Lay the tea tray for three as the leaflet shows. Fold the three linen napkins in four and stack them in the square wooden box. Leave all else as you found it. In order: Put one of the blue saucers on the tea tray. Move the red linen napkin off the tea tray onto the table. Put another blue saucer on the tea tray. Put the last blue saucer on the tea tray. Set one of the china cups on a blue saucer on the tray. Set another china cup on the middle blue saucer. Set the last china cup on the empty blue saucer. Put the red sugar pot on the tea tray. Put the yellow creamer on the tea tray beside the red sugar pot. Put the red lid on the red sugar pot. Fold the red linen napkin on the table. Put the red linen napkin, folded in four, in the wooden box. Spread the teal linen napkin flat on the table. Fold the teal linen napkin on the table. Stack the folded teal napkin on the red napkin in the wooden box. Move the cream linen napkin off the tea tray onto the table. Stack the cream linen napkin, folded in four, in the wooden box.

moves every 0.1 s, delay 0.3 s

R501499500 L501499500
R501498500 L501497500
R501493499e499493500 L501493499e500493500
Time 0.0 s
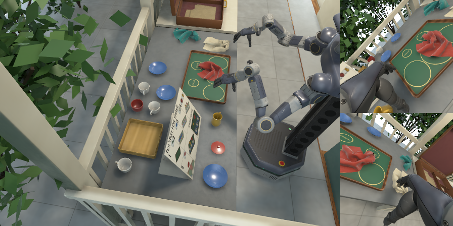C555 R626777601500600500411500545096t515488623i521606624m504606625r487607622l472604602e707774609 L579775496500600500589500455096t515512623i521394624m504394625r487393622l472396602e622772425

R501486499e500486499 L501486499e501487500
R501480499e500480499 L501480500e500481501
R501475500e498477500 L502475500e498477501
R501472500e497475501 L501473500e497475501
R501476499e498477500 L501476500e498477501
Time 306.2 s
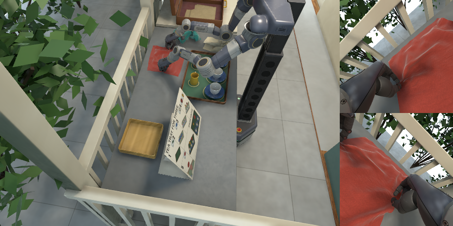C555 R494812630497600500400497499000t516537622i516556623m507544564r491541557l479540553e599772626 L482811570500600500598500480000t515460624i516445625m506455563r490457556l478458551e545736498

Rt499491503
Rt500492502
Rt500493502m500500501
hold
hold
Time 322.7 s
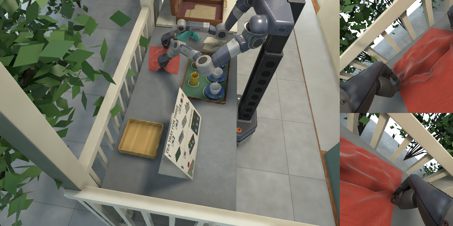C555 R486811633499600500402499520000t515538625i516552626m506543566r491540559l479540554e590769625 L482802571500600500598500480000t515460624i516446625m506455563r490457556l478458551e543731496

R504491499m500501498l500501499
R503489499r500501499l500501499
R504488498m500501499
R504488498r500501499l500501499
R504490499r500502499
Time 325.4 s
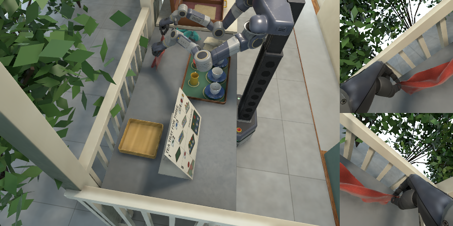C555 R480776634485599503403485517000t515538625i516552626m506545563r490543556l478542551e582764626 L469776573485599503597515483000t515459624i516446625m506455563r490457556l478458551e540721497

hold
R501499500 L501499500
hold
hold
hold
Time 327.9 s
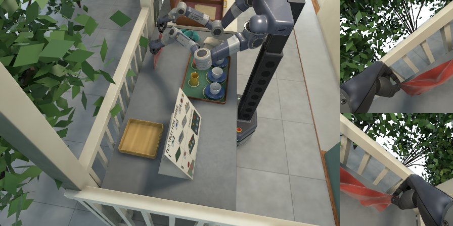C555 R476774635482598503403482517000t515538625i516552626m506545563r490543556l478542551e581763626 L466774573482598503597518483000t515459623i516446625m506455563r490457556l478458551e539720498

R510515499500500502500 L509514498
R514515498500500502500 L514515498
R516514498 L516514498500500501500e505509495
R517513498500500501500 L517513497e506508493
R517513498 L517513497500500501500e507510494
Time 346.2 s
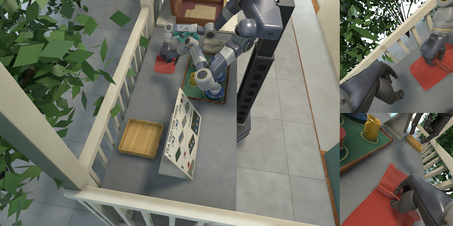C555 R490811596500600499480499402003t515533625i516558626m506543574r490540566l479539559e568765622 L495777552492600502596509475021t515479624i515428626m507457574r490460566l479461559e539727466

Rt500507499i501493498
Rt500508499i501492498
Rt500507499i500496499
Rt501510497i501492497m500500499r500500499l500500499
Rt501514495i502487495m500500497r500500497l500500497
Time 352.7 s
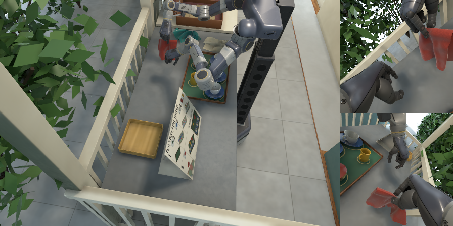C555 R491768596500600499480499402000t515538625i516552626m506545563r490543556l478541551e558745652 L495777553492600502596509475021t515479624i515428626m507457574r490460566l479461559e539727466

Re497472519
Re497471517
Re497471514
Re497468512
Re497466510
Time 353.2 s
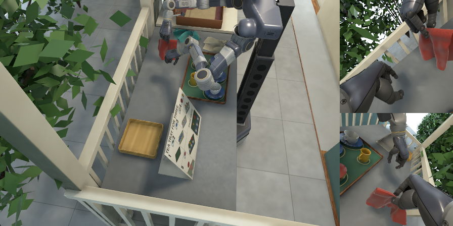C555 R491768596500600499480499402000t515538625i516552626m506545563r490543556l478541551e557730663 L495777553492600502596509475021t515479624i515428626m507457574r490460566l479461559e539727466

Re496467506
Re496470503
hold
hold
hold
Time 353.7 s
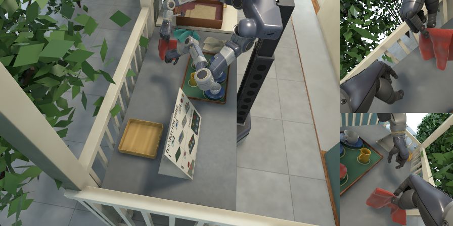C555 R491768596500600499480499402000t515538625i516552626m506545563r490543556l478541551e555712668 L495777553492600502596509475021t515479624i515428626m507457574r490460566l479461559e539727466

hold
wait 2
L502493500500500501500
L502485500500500502500
L502473499501500503500
L503463499501500504500e497484496
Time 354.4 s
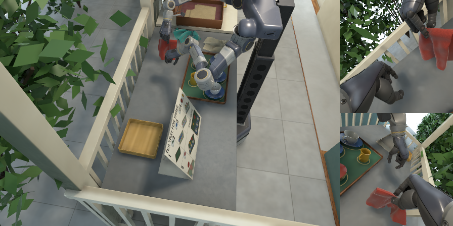C555 R491768596500600499480499402000t515538625i516552626m506545563r490543556l478541551e555711668 L495777553492600502596509475021t515479624i515428626m507457574r490460566l479461559e539727466

L504457499501500505500e495480497
L504455500501500505500e495481497
L504454500501500505500e495480498
L503454499501500505500e495478500
L504454499502500505500e497479498
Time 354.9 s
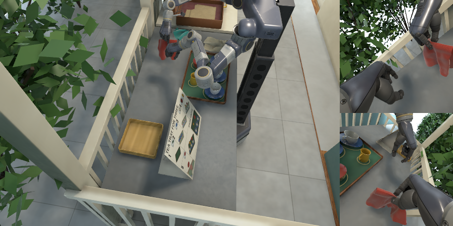C555 R491768596500600499480499402000t515538625i516552626m506545563r490543556l478541551e555711668 L496756552484599504595517475021t515479624i515428626m507457574r490460566l479461559e538719465

L504454499502500505500e497479501
L504456499501500505500e497479500
L504461500501500505500e497482501
L503471500501500504500e498487502
L502481500e497491502
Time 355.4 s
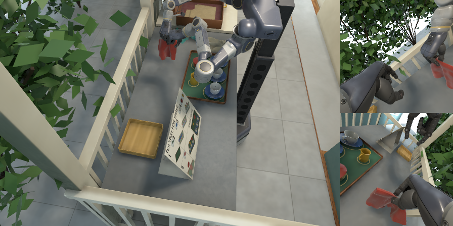C555 R491768596500600499480499402000t515538625i516552626m506545563r490543556l478541551e555711668 L497733552475597507593526475021t515479624i515428626m507457574r490460566l479461559e536706464

L501491500e499496501
hold
hold
hold
L501499500
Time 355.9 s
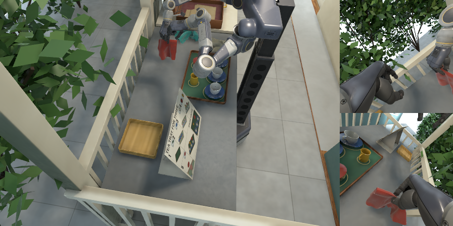C555 R491768596500600499480499402000t515538625i516552626m506545563r490543556l478541551e555711668 L498722552471595508592530476021t515479624i515428626m507457574r490460566l479461559e535702465

hold
B500504500
B500511500
B500519500
B500527500
B500534500
B500541500
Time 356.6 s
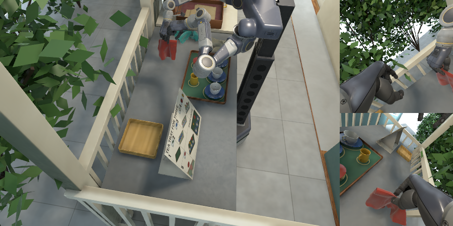C555 R490768593500600498480498402000t515538625i516552626m506545563r490543556l478541551e554711664 L497722548471595508592530476021t515479624i515428626m507457574r490460566l479461559e534702460

B500548501
B500553501
B500557500
B500561500
B500564500
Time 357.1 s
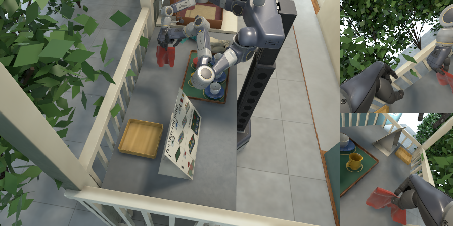C555 R486768569500600499480499402000t515538625i516552626m506545563r490543556l478541551e550711640 L493722524471595508592530476021t515479624i515428626m507457574r490460566l479461559e531702437

B500565500
B500565500
B500565501
B500564501
B500562500
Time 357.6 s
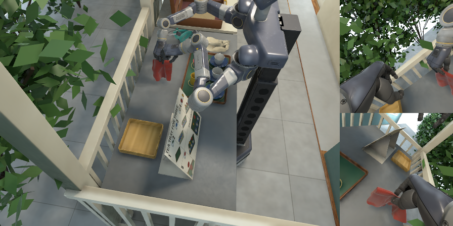C555 R480768533500600499480499402000t515538625i516552626m506545563r490543556l478541551e544711606 L487722489471595508592530476021t515479624i515428626m507457574r490460566l479461559e525702402

B500559500
B500554500
B500548500
B500542500
B500536501
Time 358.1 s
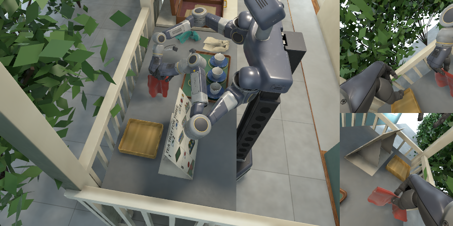C555 R475768503500600499480499402000t515538625i516552626m506545563r490543556l478541551e538711573 L482722458471595508592530476021t515479624i515428626m507457574r490460566l479461559e519702369

B500529501
B500521500
B500513500
hold
hold
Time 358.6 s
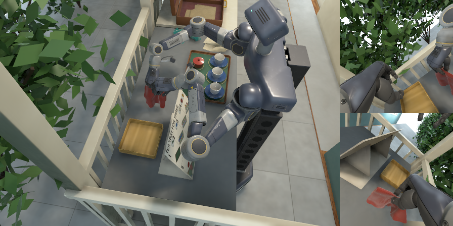C555 R471768482500600499480499402000t515538625i516552626m506545563r490543556l478541551e535711555 L478722437471595508592530476021t515479624i515428626m507457574r490460566l479461559e516702351

hold
hold
hold
hold
hold
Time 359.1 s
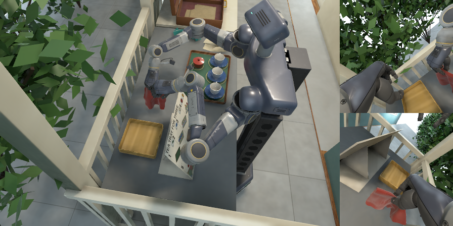C555 R471768481500600499480499402000t515538625i516552626m506545563r490543556l478541551e535711553 L478722437471595508592530476021t515479624i515428626m507457574r490460566l479461559e516702350

hold
hold
hold
hold
hold
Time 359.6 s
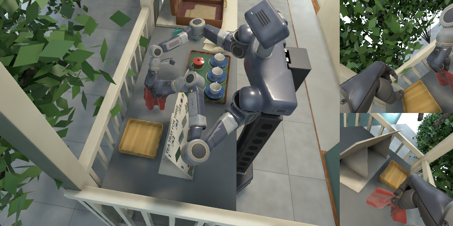C555 R471768481500600499480499402000t515538625i516552626m506545563r490543556l478541551e535711553 L478722436471595508592530476021t515479624i515428626m507457574r490460566l479461559e516702349

hold
hold
hold
hold
hold
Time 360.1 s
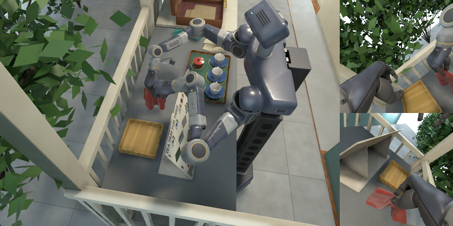C555 R471768481500600499480499402000t515538625i516552626m506545563r490543556l478541551e535711553 L478722436471595508592530476021t515479624i515428626m507457574r490460566l479461559e516702350

hold
hold
hold
hold
hold
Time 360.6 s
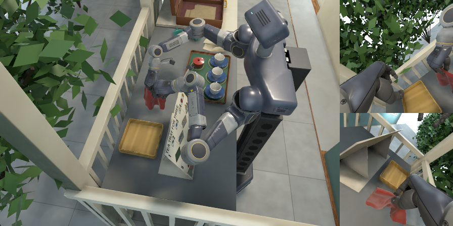C555 R471768481500600499480499402000t515538625i516552626m506545563r490543556l478541551e535711553 L478722436471595508592530476021t515479624i515428626m507457574r490460566l479461559e516702350

hold
hold
hold
hold
hold
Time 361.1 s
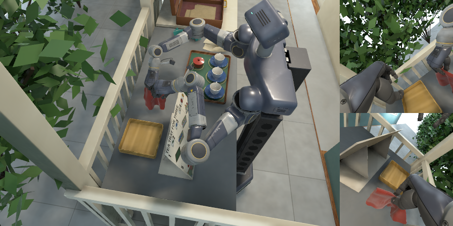C555 R471768481500600499480499402000t515538625i516552626m506545563r490543556l478541551e535711553 L478722436471595508592530476021t515479624i515428626m507457574r490460566l479461559e516702350

R502499501 B500500501
R502499503 B500500503
R502499505500501500500 B500500504
R503500506500502500500 B500501506
R503500508500502500500 B500501508
R503499509500502500500 B500501509
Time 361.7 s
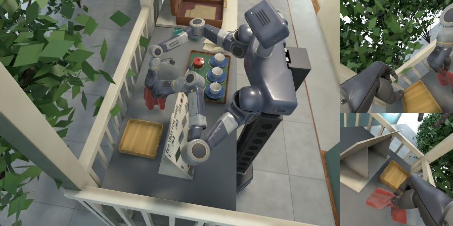C555 R471768481500600499480499402000t515538625i516552626m506545563r490543556l478541551e535711554 L478722435471595508592530477021t515479624i515428626m507457574r490460566l479461559e517702349

R504499511500502500500 B500501510
R505500512500502500500 B500501512
R505500513500503500500 B500501514
R505499515500503500500e510497510 B501501516
R506499517500503500500 B501501517
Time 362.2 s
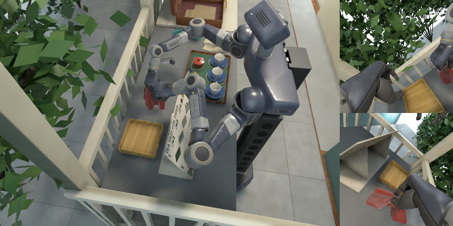C555 R471768481500600499480499402000t515538625i516552626m506545563r490543556l478541551e535712555 L479722431471595507593530480021t515479624i515428626m507457574r490460566l479461559e521702345

R505499518500504500500 B500501518
R506499519500504500500 B500501519
R507499520500504500500 B500502520
R507499520500504500500 B500502520
R507500521501504500500e514498512 B500502521
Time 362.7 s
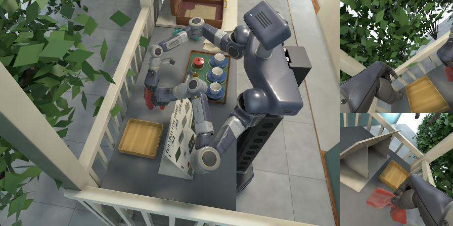C555 R471768481500600499480499402000t515538625i516552626m506545563r490543556l478541551e534711556 L480722422470595505594530487021t515479624i515428626m507457574r490460566l479461559e528702340

R507500522501504500500e514497512 B501502522
R507499523500505500500e516498513 B501502523
R507499523500505500500e517499513 B500501524
R507499524500505500500e516498512 B500501524
R508499524500505500500 B500502524
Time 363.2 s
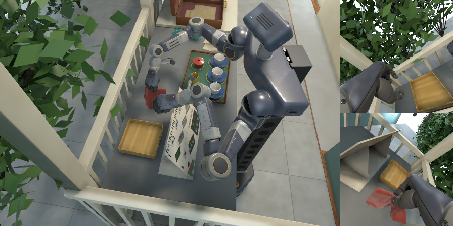C555 R471768482500600499480499402000t515538625i516552626m506545563r490543556l478541551e534711557 L482722412470595503595530494021t515479624i515428626m507457574r490460566l479461559e536702333

R508499524500505500500 B500502524
R508500522500504500500 B500502524
R507500523500504500500 B501502524
R507499523500505499500e517498511 B501502523
R507499523500505499500e516497510 B500502523
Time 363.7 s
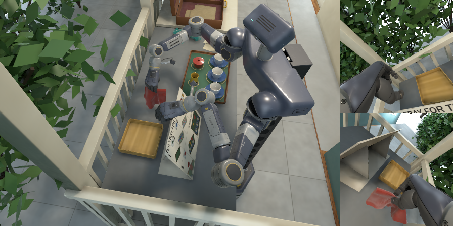C555 R472768482500600499480499402000t515538625i516552626m506545563r490543556l478541551e534711557 L486722399470595499595530503021t515479624i515428626m507457574r490460566l479461559e547702326

R507500522500504500500e517499510 B500502522
R508499521500504500500 B500502522
R507499521501505500500 B500501521
R506499519501504500500 B500501520
R506499519500504500500 B501501519
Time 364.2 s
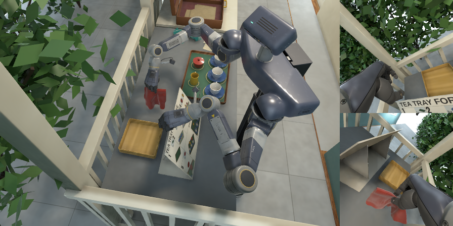C555 R472768482500600499480499402000t515538625i516552626m506545563r490543556l478541551e534710556 L490722388470595497595530512021t515479624i515428626m507457574r490460566l479461559e558702321

R506500518500504500500 B501502518
R505500516500503500500e512498506 B500502517
R505499514500503500500 B500501516
R506498514500503500500 B500501514
R505500513500502500500 B500501513
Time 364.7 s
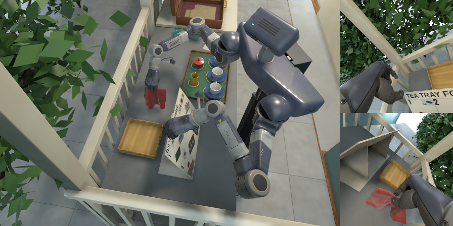C555 R471768482500600499479499402000t515538625i516552626m506545563r490543556l478541551e535710555 L494722380470595495594530518021t515479624i515428626m507457574r490460566l479461559e567702317

R504500511500502500500 B500501511
R503499509500502500500 B500501510
R503499507500502500500 B500501508
R503499505 B500500506
R502499504 B500500504
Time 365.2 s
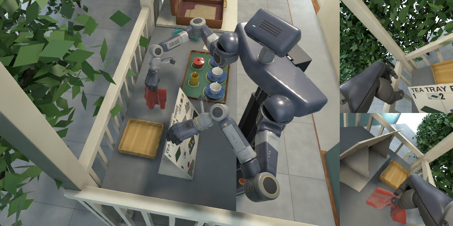C555 R472768482500600499479499402000t515538625i516552626m506545563r490543556l478541551e536711554 L498722374470595493593530523021t515479624i515428626m507457574r490460566l479461559e573702315

R501500504 B500500503
R501500502500501500500
hold
hold
hold
